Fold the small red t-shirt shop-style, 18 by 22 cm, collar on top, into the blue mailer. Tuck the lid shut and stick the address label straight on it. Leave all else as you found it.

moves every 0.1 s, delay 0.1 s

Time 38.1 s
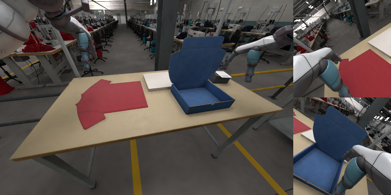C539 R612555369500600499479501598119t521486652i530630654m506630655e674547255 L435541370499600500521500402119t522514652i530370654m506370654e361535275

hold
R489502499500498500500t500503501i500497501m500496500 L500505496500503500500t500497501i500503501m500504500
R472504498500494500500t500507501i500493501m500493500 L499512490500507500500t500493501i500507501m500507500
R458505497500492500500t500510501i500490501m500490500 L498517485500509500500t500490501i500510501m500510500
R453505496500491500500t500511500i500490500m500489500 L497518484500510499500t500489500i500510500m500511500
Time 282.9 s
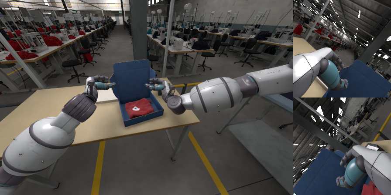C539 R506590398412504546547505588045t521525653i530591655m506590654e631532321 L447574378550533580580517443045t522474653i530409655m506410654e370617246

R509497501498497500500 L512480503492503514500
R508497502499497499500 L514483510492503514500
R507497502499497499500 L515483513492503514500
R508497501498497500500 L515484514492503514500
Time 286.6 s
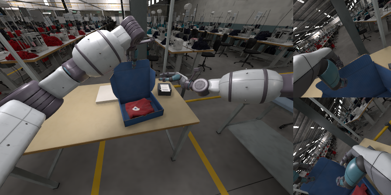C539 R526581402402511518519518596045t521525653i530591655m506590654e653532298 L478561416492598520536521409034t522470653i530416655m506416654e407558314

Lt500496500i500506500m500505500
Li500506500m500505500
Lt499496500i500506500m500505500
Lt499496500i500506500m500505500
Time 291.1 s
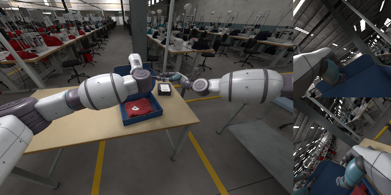C539 R526581402402511518519518596045t521525653i530591655m506590654e653532298 L480563410469552580519585452000t522454652i530435655m506435655e396569306

L501509497510500504500e500506498
L501510497510499505500e501505499
L501511498510499504500e501506499
L500509500506500503500
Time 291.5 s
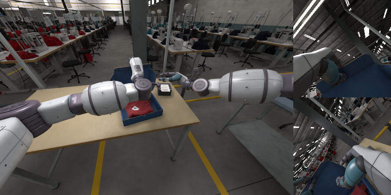C539 R526581402402511518519518596045t521525653i530591655m506590654e653532298 L481564408466538586514592464000t522454652i530435655m506434655e396571305

Lt501486495i499514494m500507496
hold
L499505502
hold
L499508502502499501500
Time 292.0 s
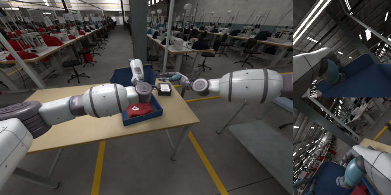C539 R526581402402511518519518596045t521525653i530591655m506590654e653532298 L481565408466535588512594468000t521453652i529435655m505434654e395572305

L499510502504499502500
L499512501504499502500
L499513501504499502500
L499514502504499502500
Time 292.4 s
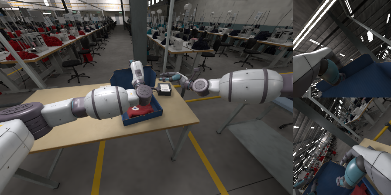C539 R526581402402511518519518597045t521525653i530591655m506590654e653532298 L481566408465529589511596473000t521452652i529434655m505433654e396573305

L498515503504500502500
L498514503503500502500t501488497i500515494
L499514502503499502500
L499513502503499501500
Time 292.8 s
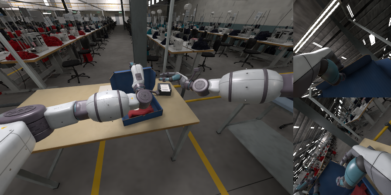C539 R526581402402511518519518596045t521525653i530591655m506590654e653532298 L481569407464522591508598480000t521452652i529435655m505434654e397576305

L499513502504500501500e502503500
L498512502504500502500
L499511502503499502500
L499512502502499501500
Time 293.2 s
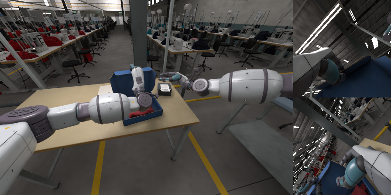C539 R526581402402511518519518597045t521525653i530591655m506590654e653532298 L481571407464514592505599487000t522453653i529434655m505434654e397577305

L498512503502500501500
L498512504502500501500
L498512504501499501500
L498513504501499501500
